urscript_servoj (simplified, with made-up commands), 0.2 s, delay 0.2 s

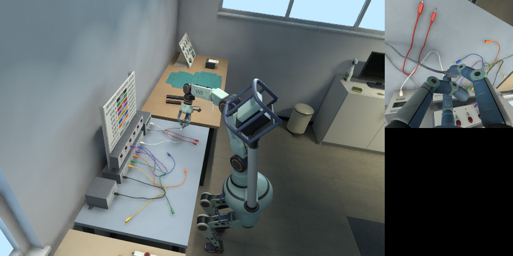R joints 40 8 89 23 84 -120, 385 -206 189, 4 30 -95, 24 92 30, 19, tips 0 27 106, 12 3 144, -12 3 144. Torso joints 104. Base. Camera 212 1174 1236, 6 -79 -61, -98 -16 10
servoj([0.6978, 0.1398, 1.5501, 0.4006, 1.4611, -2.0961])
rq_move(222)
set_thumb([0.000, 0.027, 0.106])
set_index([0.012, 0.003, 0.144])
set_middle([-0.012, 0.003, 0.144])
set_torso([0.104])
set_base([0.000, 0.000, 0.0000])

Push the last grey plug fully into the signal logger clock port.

servoj([0.6094, 0.0579, 1.4183, 0.3938, 1.4721, -1.5304])
rq_move(249)
set_index([-0.002, 0.001, 0.138])
set_middle([0.002, 0.001, 0.137])
